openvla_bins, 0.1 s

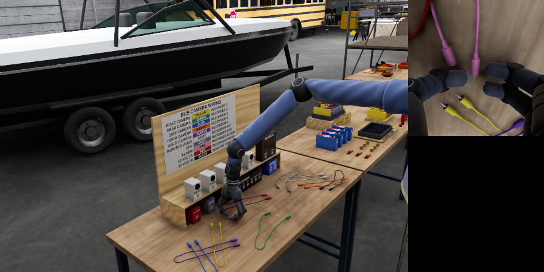R 132 408 1741, -4 97 23, 79 17 -59, 22, tips 0 -23 159, 15 22 160, -15 22 160. Base. Camera 1012, -5 -94 -35

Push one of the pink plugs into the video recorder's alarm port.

130 126 131 128 128 128 36 128 128 128 128 128 128 128 128 128 128 128 128
